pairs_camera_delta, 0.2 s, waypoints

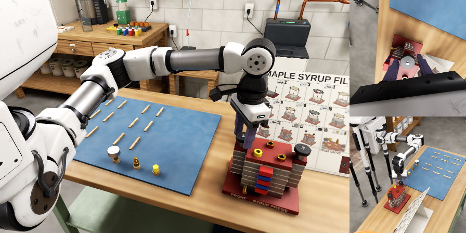R 184 56 612, 3 82 58, -19 -56 81, 48. Base. Camera 567, -3 -82 -57

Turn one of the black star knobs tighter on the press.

position x=+0 y=-13 z=-9 rotation rx=-0.6 ry=-21.5 rz=-15.0 | base forward=+0 left=+0 turn_left=+0.0
